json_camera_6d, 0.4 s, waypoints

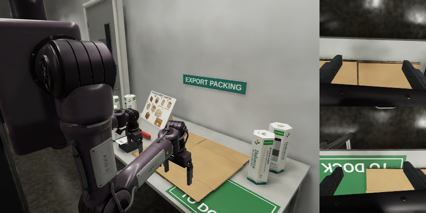R 73 283 778, 6 94 33, -71 -19 67, 110. L -141 241 1077, 5 93 35, -62 -25 75, 110. Base. Camera 725, -3 -95 -32
{"right": {"position": [0.073, 0.283, 0.778], "rotation": [-0.697, 0.280, -0.660, -0.714, -0.189, 0.674], "gripper": 0.110}, "left": {"position": [-0.141, 0.241, 1.077], "rotation": [-0.785, 0.255, -0.564, -0.617, -0.251, 0.746], "gripper": 0.110}, "base": [0.000, 0.000, 0.000]}

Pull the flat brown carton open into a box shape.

{"right": {"position": [0.086, 0.325, 0.822], "rotation": [-0.329, 0.558, -0.762, -0.891, 0.085, 0.447], "gripper": 0.057}, "left": {"position": [-0.103, 0.262, 1.063], "rotation": [-0.919, 0.363, -0.153, -0.328, -0.491, 0.807], "gripper": 0.060}, "base": [0.000, 0.000, 0.000]}
